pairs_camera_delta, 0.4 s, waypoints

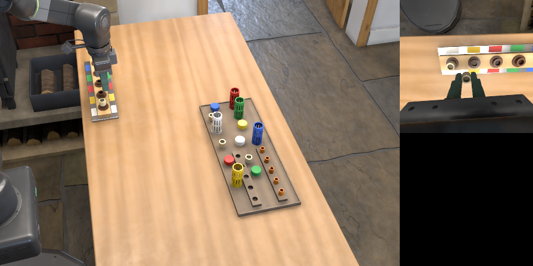R -285 -147 1500, 0 71 70, -28 -67 68, 18. Base. Camera 1040, 0 -71 -71

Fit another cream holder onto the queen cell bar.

position x=-21 y=-6 z=+18 rotation rx=+0.3 ry=-0.2 rz=+0.2 grip=-18 | base forward=+0 left=+0 turn_left=+0.0
